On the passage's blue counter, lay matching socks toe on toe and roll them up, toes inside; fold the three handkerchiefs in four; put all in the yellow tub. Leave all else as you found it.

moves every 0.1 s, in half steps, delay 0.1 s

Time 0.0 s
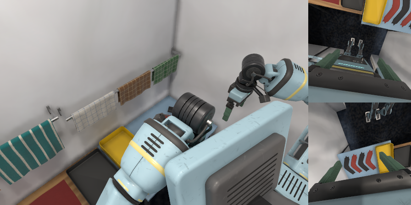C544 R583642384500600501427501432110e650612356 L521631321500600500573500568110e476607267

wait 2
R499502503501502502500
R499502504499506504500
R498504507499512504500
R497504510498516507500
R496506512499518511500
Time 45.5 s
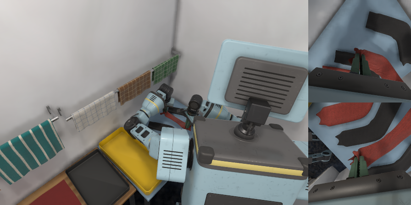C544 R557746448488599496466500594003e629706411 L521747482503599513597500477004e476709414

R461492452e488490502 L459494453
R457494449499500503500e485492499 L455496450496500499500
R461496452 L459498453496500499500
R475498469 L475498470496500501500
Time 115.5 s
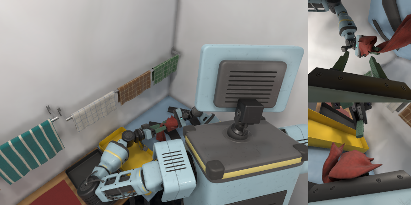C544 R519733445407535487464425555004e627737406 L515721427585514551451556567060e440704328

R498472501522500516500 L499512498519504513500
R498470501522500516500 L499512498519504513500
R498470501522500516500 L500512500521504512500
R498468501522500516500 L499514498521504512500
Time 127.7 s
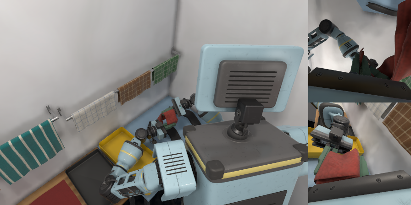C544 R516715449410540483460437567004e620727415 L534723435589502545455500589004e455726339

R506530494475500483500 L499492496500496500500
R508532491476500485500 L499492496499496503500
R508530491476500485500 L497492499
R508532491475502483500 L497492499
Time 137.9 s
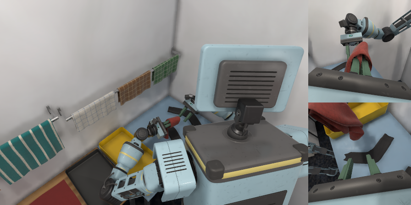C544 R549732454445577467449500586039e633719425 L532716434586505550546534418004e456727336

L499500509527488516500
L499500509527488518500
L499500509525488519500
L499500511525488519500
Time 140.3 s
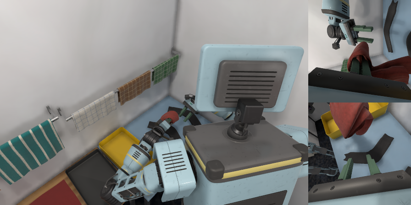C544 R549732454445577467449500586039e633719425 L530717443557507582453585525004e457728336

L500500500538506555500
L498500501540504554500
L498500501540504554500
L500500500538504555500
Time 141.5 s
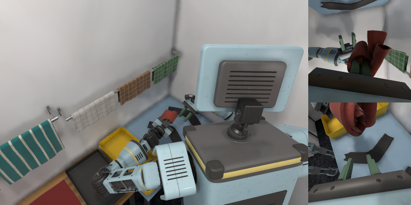C544 R549732454445577467449500586039e633719425 L530717443557507582429453553004e447715342

hold
hold
hold
hold
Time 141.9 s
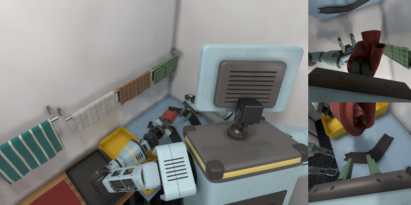C544 R549732454445577467449500586039e633719425 L530717443557507582432448552004e446714342

hold
hold
hold
hold
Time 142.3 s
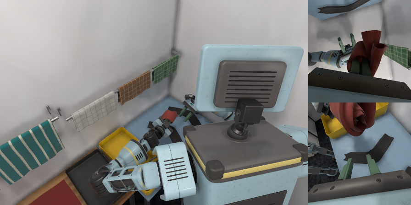C544 R549732454445577467449500586039e633719425 L530717443557507582432448552004e446714342

hold
hold
hold
R495494497497498505506 L499502498508504512500e489480506
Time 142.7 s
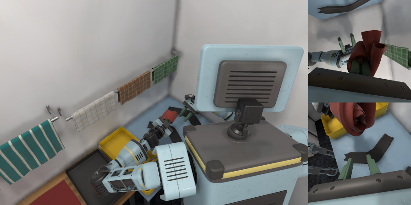C544 R549732454445577467449500586039e633719425 L530717443557507582432448552004e446714342

R492490494494498508511 L497502497516508522500
R489488493494498508500 L494504496518508528500e482466508
R489490493494498508505 L496506495518508528500
R490488495495498510500 L496504495518508528500
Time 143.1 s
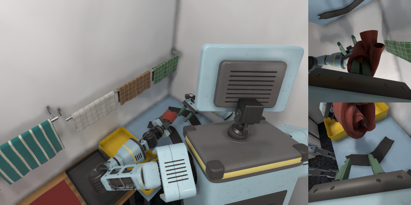C544 R548730453443574465448500585050e632720425 L530717443559507580440438550004e444709344

R490488495493498511506 L496504495518510528500
R489488493492498509500 L496504495519510525500e487474506
R489488493494498508505 L497504497519508525500
R492488494494498508500 L497504497519508525500
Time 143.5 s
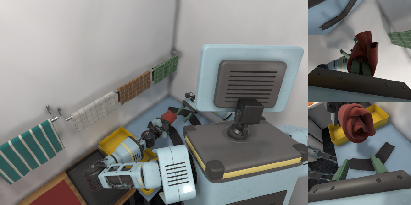C544 R545728451438567460446501584061e630721424 L529718442563509577459419543004e441704345

R492486494492496509506 L496502495520510527500
R491490492492496509500 L496506495519510525500e494480502
R489488493495498510505 L497504497519510525500
R490488495495498510500 L497504497519510525500
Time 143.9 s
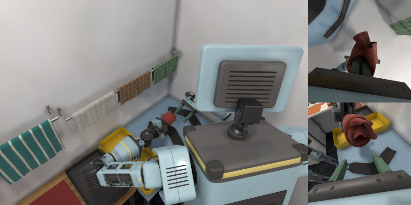C544 R543725450435561455444501583072e629721424 L528719441566511575478408532004e439700345

R492490494494498508505 L496506495521510525500
R492488494492498509500 L496504495521510525500
R489488493492498509505 L496504495521508525500
R490488495494498508500 L494504496521508525500
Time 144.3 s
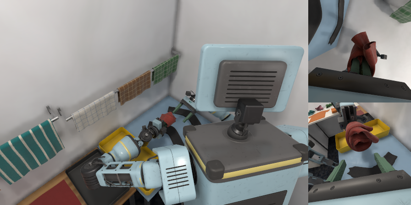C544 R541723449432555452443500582082e627721423 L528720440569512572496402521004e439699344

R492486494494498508506 L496504495520510523500
R492486494494498508500 L496504495522510522500
R489488493495498510505 L497504497522510522500e512534479
R489488493493498511500 L497504497522510522500
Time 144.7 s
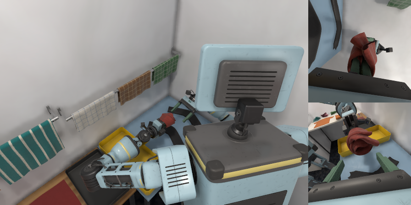C544 R539720448429548448442501581093e626722422 L527721439572514568516401503004e439701342

R492488494492498509505 L496504495522510522500e516538480
R492488494494498508500 L496502495522510522500e517538482
R492490494494498508500 L497504497522510520500
R495492497 L497502499515506512500
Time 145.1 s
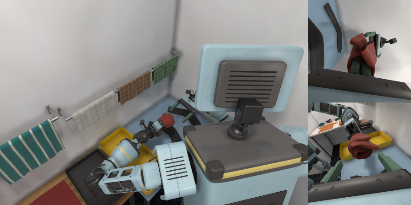C544 R537717446427540445440500580103e624723421 L526722438574515565532406485004e443709338

L500500500506502504500
hold
hold
hold
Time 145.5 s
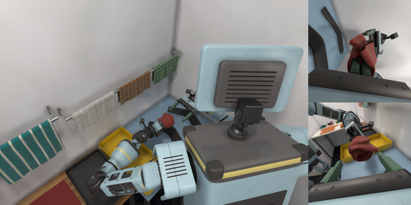C544 R537716446426538444440500580103e623723421 L525722438575515564537410478004e444711337

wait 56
R489506491
R475514483500500500497
R470516479
R473514482
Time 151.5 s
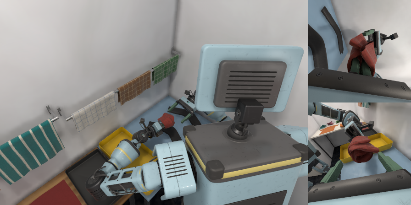C544 R535717445426538444440500580103e622724420 L526722438575515564537410478004e444711337

R476512485
R478512486500500500497
R483510487
R486508490
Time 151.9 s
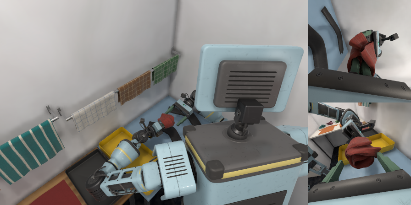C544 R529720441426538444440500580097e619725418 L526722438575515564537410478004e444711337

R489506493
R492504496
hold
hold
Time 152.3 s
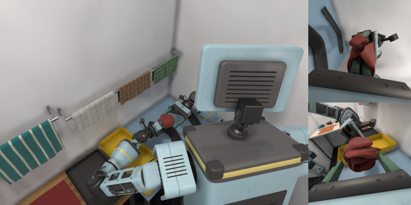C544 R526722439426538444440500580097e618725417 L525722438575515564537410478004e444711337

R500498500501500502497
hold
R502500499500500500497
hold
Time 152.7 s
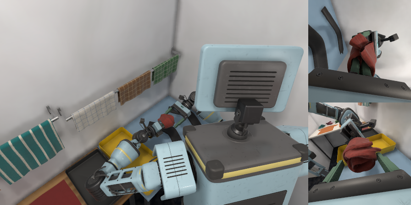C544 R526722439426538444440499580094e618725417 L525722438575515564537410478004e444711337

R500500500500500500497
hold
R500500500500500500497
hold
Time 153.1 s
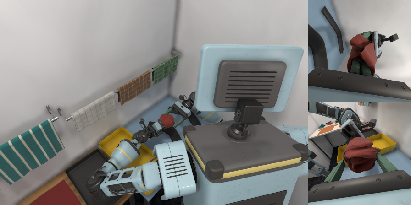C544 R526722439426538444440500580088e618725417 L525722438575515564537410478004e444711337

R500500500500500500497
hold
R500500500500500500497
hold
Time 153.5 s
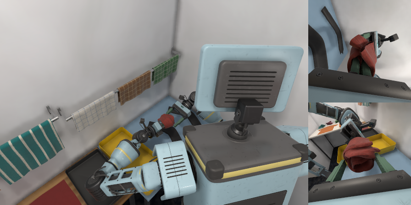C544 R526722439426538444440500580082e618725417 L525722438575515564537410478004e444711337

R500500500500500500497
hold
R500500500500500500497
hold
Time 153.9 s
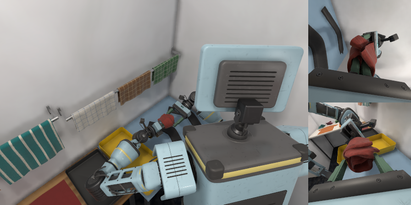C544 R526722439426538444440500580076e618725417 L525722438575515564537410478004e444711337

R500500500500500500497
hold
R500500500500500500497
hold
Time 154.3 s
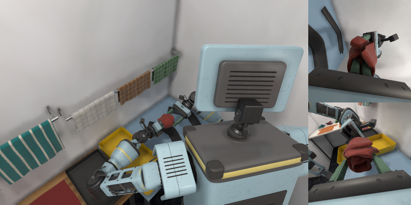C544 R526722439426538444440500580070e618725417 L525722438575515564537410478004e444711337

R500500500500500500497
hold
R500500500500500500497
hold
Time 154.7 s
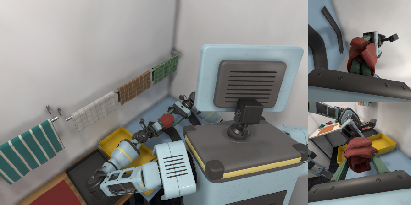C544 R526722439426538444440500580064e618725417 L525722438575515564537410478004e444711337

R500500500500500500497
hold
R500500500500500500497
hold
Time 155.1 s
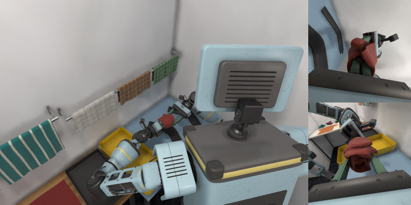C544 R526722439426538444440500580059e618725417 L525722438575515564537410478004e444711337

R500500500500500500497
hold
R500500500500500500497
hold
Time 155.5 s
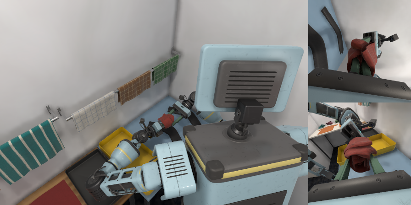C544 R526722439426538444440500580053e618725417 L525722438575515564537410478004e444711337

R500500500500500500497
hold
R500500500500500500497
hold
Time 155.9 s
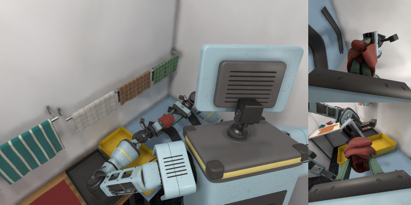C544 R526722439426538444440500580047e618725417 L525722438575515564537410478004e444711337

R498500501500500500497
hold
R499500503500500500497
L501500497
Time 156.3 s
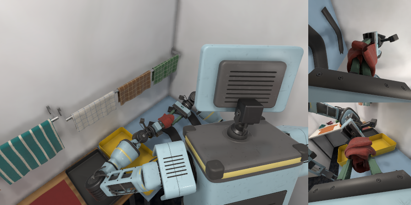C544 R526722439426538444439500579043e618725417 L525722438575515564537410478004e444711337

R499500503500502500497
hold
R501500502500502500497
hold
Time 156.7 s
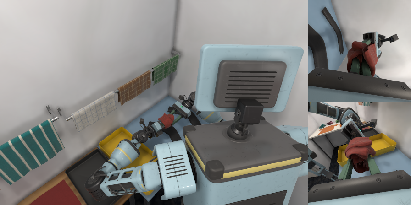C544 R526722439426538444439500579040e618725417 L525722438575515564537410478004e444711337

R499500503500502500497
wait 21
L501500497500502500510
L501500497500502500505
hold
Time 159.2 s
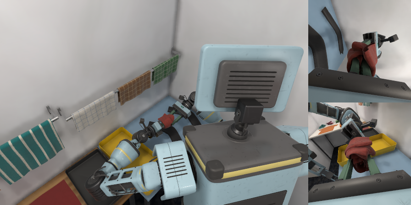C544 R526722439426538444439500580039e618725417 L525722438575515564537409479010e444711337

R499500503500500500497
hold
Le506508498
Le507512496
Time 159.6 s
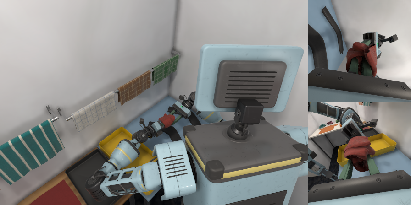C544 R526722439426538444439499579037e618725417 L525722438575515564536409479009e444712337

Le508512493
L501500496
hold
L501502496
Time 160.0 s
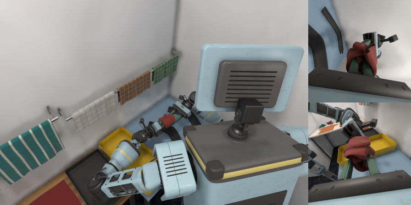C544 R526722439426538444439499579037e618725417 L525722438575515564536409479008e445713336

L498500494
Le502506493
R501500502499502498497 L498500494e503510490
L497500492e505510490
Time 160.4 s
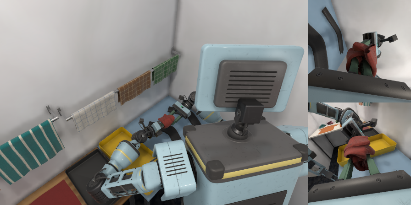C544 R526722439426538444439499579037e617725417 L524722437575515564536409479008e445713335

R501498504500502500497 L497498492e507508489
L498500494e506508492
R499498503498500501497 Le503506495
R499500503 L501502497
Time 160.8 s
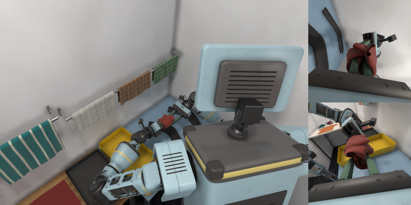C544 R526722439426538444440499580034e618725417 L524722436575515564536409478008e446715333

R499498503500500500497
hold
R499498503500502500497
hold
hold
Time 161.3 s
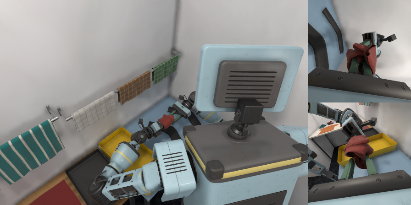C544 R526722439427538444439500579031e617725417 L523722436575515564536409478008e446715333

hold
R499500503500502500497
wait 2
R498498501500500500497
hold
R496498501500502500497
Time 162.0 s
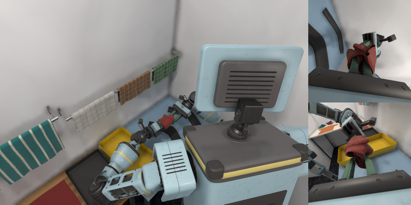C544 R526722439426538444439500580028e618725417 L523722437575515564537409478008e446715333

hold
R498498501499502503497
hold
hold
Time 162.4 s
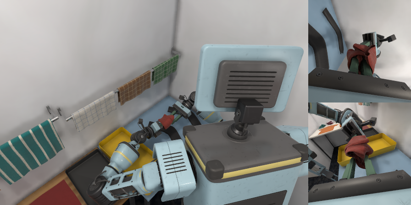C544 R527722439426538444439500580026e618725417 L523722437575515564537409478008e446715333

R496498501500500500497
hold
hold
hold
R496498501500502500497
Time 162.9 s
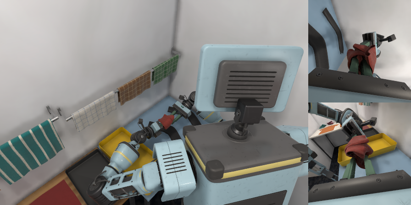C544 R527722439427538443439500579024e618725417 L523722436575515564537409478008e446715333

hold
R496498499500502500497
hold
R496498499501502502497
hold
R496500501500502500497
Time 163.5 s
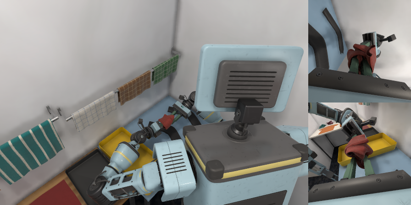C544 R527722439427538444439500579022e618725417 L523722436575515564537409478008e446715333

hold
R496498499498500501497
hold
R496498499501502502497
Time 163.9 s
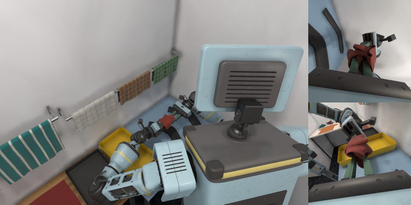C544 R527722439427538444439500579020e618725417 L523722436575515564537409478008e446715333

hold
R495498497501502502497
hold
R496498499500500500497
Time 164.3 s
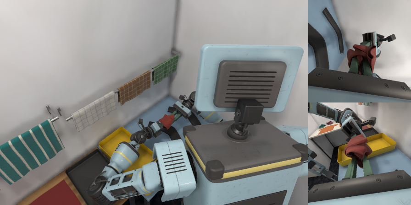C544 R527722439426538444439500580017e618725417 L523722436575515564537410478008e446715333

hold
R495498497498500501497
hold
R495498497501502502497
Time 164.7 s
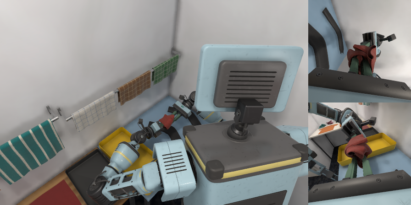C544 R527722439427538444439500579016e618725417 L523722436575515564537410478008e446715333

hold
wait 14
R497500499
R499500498
R502500499
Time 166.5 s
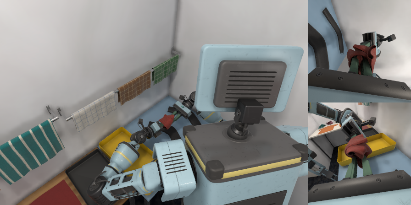C544 R527722439426538444440500580015e618725417 L523722436575515564537410478008e446715333

R502498499500500500497
R502500499
R502500499500500500497
hold
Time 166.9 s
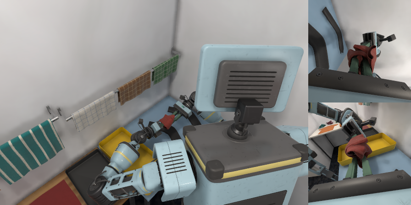C544 R528722439426538444439500580014e619726417 L524722436576515564536409478008e446715333

hold
R500500500498500501497
hold
hold
